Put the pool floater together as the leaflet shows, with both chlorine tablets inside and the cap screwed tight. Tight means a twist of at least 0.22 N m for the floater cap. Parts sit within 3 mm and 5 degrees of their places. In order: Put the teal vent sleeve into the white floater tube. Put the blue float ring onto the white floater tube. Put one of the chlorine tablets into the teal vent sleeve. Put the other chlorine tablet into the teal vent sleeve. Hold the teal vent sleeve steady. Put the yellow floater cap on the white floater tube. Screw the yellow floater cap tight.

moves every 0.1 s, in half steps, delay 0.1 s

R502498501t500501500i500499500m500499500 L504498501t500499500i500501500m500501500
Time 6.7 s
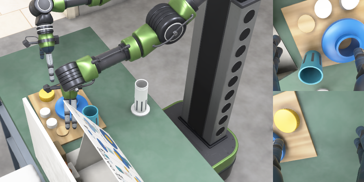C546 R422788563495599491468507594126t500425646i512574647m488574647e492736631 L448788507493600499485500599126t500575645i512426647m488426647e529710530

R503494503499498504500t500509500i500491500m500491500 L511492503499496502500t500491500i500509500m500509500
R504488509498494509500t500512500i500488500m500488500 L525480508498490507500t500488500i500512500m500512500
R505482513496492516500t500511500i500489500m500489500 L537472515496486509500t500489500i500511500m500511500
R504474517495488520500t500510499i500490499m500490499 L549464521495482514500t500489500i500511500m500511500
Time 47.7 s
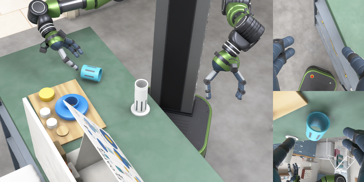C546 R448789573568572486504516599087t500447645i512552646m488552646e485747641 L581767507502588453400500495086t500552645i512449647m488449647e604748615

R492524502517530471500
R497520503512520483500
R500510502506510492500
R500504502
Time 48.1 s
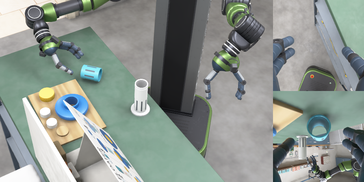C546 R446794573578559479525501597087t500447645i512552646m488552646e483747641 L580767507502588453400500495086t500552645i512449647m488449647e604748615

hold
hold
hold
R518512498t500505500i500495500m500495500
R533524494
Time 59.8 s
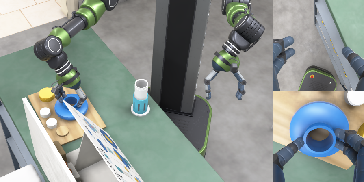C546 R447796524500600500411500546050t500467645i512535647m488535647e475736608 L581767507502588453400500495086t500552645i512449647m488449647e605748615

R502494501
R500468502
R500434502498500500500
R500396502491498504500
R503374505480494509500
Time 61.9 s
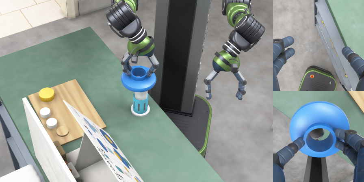C546 R510761527499600499402499521050t500468645i512535646m488535646e496740611 L581767507502588453400500495086t500552645i512449647m488449647e604748615

hold
hold
hold
R501510504
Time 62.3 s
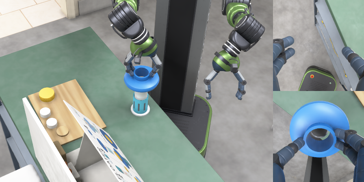C546 R511761528500600500402500520050t500468645i512535646m488535646e497740610 L581767507502588453400500495086t500552645i512449647m488449647e604748615

R501522504
R501534504
R500540502
R500556502
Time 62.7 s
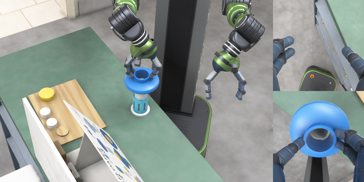C546 R512764528500600500402500520050t500468645i512535646m488535646e497741612 L581767507502588453400500495086t500552645i512449647m488449647e605748615

R499568502
R499564504
R499546504
R500522502
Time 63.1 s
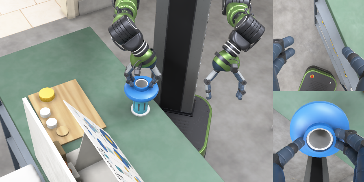C546 R512776528500600500402500520050t500468645i512535646m488535646e497742615 L581767507502588453400500495086t500552645i512449647m488449647e605748615

hold
R500500502
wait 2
R499500502t500507499i500495499m500494499
Rt500499500i500499500m500499500
R500502502t500498500i500502500m500502500
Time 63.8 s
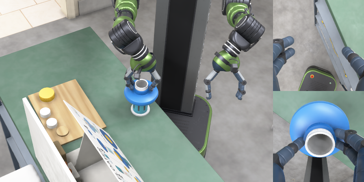C546 R512779528500600500402500520050t500467645i512535646m488535646e497742616 L581767507502588453400500495086t500552645i512449647m488449647e604748615

R500496502t500497500i500503500m500503500
R500470502t500497500i500504500m500504500
R494440501498500500500t500494500i500506500m500506500
R466428496488498501500i500503500m500503500
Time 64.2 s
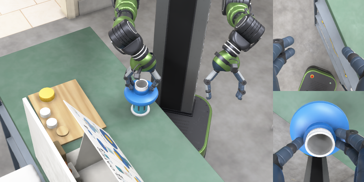C546 R512778528500600500402500520056t500464645i512537646m488537646e497742615 L581767507502588453400500495086t500552645i512449647m488449647e604748615

R432436492476496502500
R398470487464492505500t500498500
R376502484456490507500
R366526482456490507500
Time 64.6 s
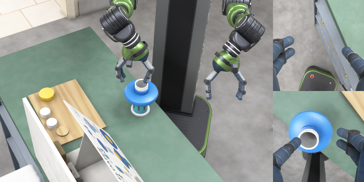C546 R502767526499599487402501518064t500459645i512540647m488540647e494743616 L581767507502588453400500495086t500552645i512449647m488449647e604748615

R361532481460490506500
R363534479468490506500
R362534477476490504500
R364532476484490504500
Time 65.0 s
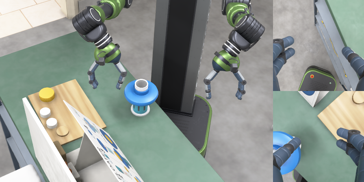C546 R477772521497593464401502511064t500459645i512540647m488540647e489744622 L581767507502588453400500495086t500552645i512449647m488449647e604748615

R364530475493490504500
R364532476497490503500
R366534476500490502500
R378540481
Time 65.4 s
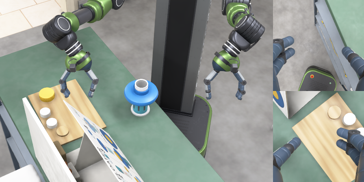C546 R453778516499590457400501504064t500459645i512540647m488540647e479740615 L581767507502588453400500495086t500552645i512449647m488449647e605748615

R397540483500496502500
R427534489500498502500
R455522493
R479512499
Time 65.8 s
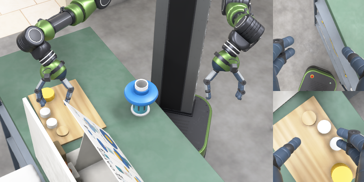C546 R433786513500591457400501501064t500459645i512540647m488540647e467733607 L580767507502588453400500495086t500552645i512449647m488449647e605748615

hold
hold
hold
hold
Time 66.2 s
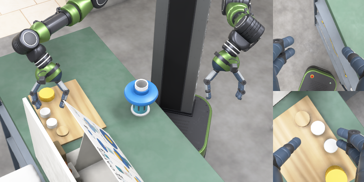C546 R430787513500591458400500501064t500459645i512540647m488540647e465731605 L581767507502588453400500495086t500552645i512449647m488449647e605748615

hold
hold
R502498501
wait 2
R505518486508500500500t500505500i500495500m500495500
R505538472516500500500
R505550464521500501500t500505500i500495500m500495500
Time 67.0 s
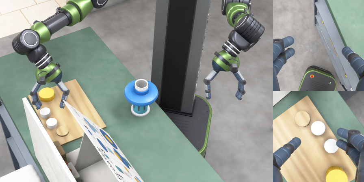C546 R431788512500591459400500501063t500459645i512540647m488540647e465731604 L581767507502588453400500495086t500552645i512449647m488449647e605748615

R504550468518500499500t500505500i500495500m500495500
R505544480513500501500t500505500i500495500m500495500
R504536491t500505500i500495500m500495500
R504528499502500501500t500504500i500495500m500495500
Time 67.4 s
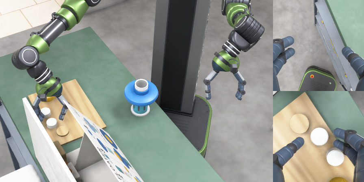C546 R431798506500595469400500501051t500466645i512534647m488534647e460720592 L580767507502588453400500495086t500552645i512449647m488449647e604748615

R502518500t500505500i500495500m500495500
R502510501i500495500m500495500
Rt500504500i500495500m500495500
Rt500504500i500495500m500495500
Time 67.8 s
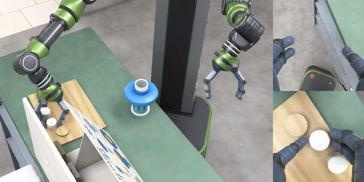C546 R431802505500596471400500501040t500471645i512528647m488528647e458715589 L581767508502588453400500495086t500552645i512449647m488449647e605748615

Rt500504500i500495500m500495500
Rt500504500i500495500m500495500
Rt500504500i500495500m500495500
Rt500499500i500495500m500500499
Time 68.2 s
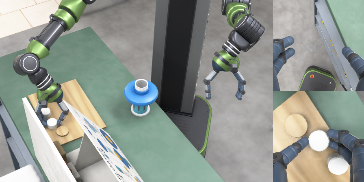C546 R431802505500596471400500501031t500475645i512523647m488524647e458715588 L581767507502588453400500495086t500552645i512449647m488449647e604748615

Ri500498500
Rt500505499i500497499m500495499
Rt500511497i500495498m500491498
Rt500509498i500496499m500493499
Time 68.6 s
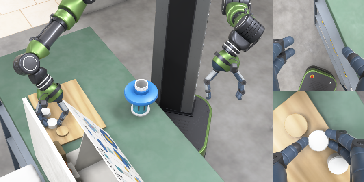C546 R431802505500596471400500501030t500474645i512520647m488523646e458715588 L581767507502588453400500495086t500552645i512449647m488449647e605748615

Rt500509497i500495498m500493498
R501496506i500494498
Rm500492498
hold
